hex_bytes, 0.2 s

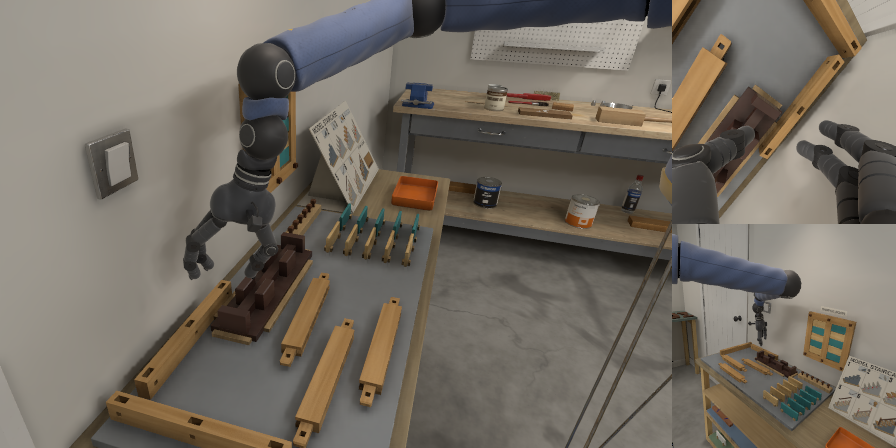R -189 461 696, -31 95 -1, -89 -29 -34, 69, tips 0 -50 177, 15 55 178, -15 28 178. Base. Camera 637, 2 46 89, 100 -4 0

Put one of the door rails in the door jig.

8588458788337ED9C8A71800877800800798800800800800800800800
